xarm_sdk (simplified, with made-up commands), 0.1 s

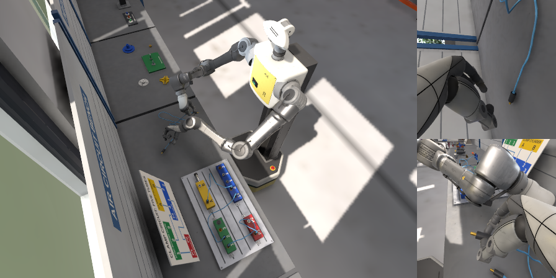R 509 -133 159, -46 30 -84, 54 84 1, 2, tips 18 38 122, 19 63 124, 7 49 68, -11 47 60. L 737 -39 91, 63 32 -71, -45 89 0, 14, tips 16 -29 122, 18 -72 123, 7 -47 81, -11 -44 71. Base. Camera 853 822 1406, -23 -49 -84, -91 42 0
right.set_servo_cartesian([509.0, -132.5, 158.8, 179.6, -33.1, 147.3])
right.set_gripper_position(14)
right.move_thumb(17.7, 38.3, 121.9)
right.move_index(18.7, 63.0, 123.8)
right.move_middle(7.0, 49.3, 67.7)
right.move_ring(-10.8, 47.1, 60.1)
left.set_servo_cartesian([737.1, -39.4, 90.9, -179.9, 44.8, -153.0])
left.set_gripper_position(116)
left.move_thumb(16.2, -29.4, 122.0)
left.move_index(17.7, -72.3, 123.4)
left.move_middle(7.1, -47.2, 80.6)
left.move_ring(-10.8, -43.7, 71.0)
base.move(0.0, 0.0, 0.0)

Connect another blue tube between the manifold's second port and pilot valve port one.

right.set_servo_cartesian([509.1, -132.9, 158.8, 179.6, -33.1, 147.3])
right.set_gripper_position(0)
right.move_thumb(17.8, 51.0, 117.3)
right.move_index(21.0, 50.7, 117.7)
right.move_middle(7.0, 49.2, 67.8)
right.move_ring(-10.8, 47.1, 60.2)
left.set_servo_cartesian([752.3, -50.3, 69.6, -180.0, 44.7, -148.0])
left.set_gripper_position(117)
left.move_thumb(16.1, -29.5, 122.0)
left.move_index(17.7, -72.2, 123.4)
left.move_middle(7.0, -47.2, 80.7)
left.move_ring(-10.9, -43.6, 71.1)
